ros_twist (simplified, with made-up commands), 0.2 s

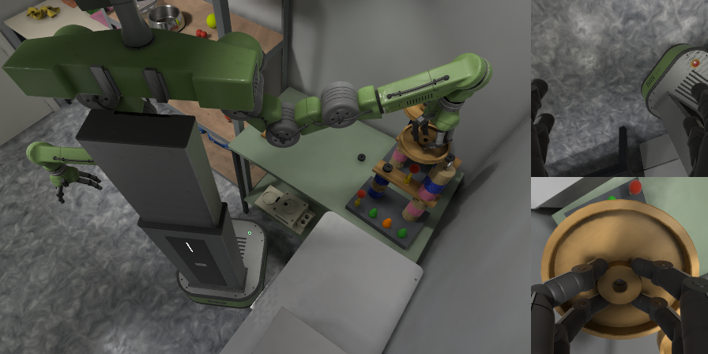R 126 -743 1169, 0 1 -100, 84 54 1, 19, tips 19 -17 146, 18 18 146, -18 18 146, -18 -18 146. L 11 507 842, 0 0 -100, 51 -86 0, 126, tips 18 74 147, 18 -74 147, -18 -74 147, -18 74 147. Base. Camera -546 -357 1942, 53 9 -84, 12 -99 -3

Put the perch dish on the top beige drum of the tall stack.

right_twist: {linear: {x: -0.116, y: -0.174, z: 0.088}, angular: {x: 0.00, y: 0.00, z: 0.00}}
right_gripper: {position: 0.004}
right_thumb: {thumb_x: 0.000, thumb_y: 0.000, thumb_z: 0.000}
right_index: {index_x: 0.000, index_y: 0.000, index_z: 0.000}
right_middle: {middle_x: 0.000, middle_y: 0.000, middle_z: 0.000}
right_ring: {ring_x: 0.000, ring_y: 0.000, ring_z: 0.000}
left_twist: {linear: {x: 0.000, y: 0.000, z: 0.000}, angular: {x: 0.00, y: 0.00, z: 0.00}}
left_gripper: {position: 0.126}
left_thumb: {thumb_x: 0.000, thumb_y: 0.000, thumb_z: 0.000}
left_index: {index_x: 0.000, index_y: 0.000, index_z: 0.000}
left_middle: {middle_x: 0.000, middle_y: 0.000, middle_z: 0.000}
left_ring: {ring_x: 0.000, ring_y: 0.000, ring_z: 0.000}
cmd_vel: {linear: {x: 0.000, y: 0.000}, angular: {z: 0.00}}
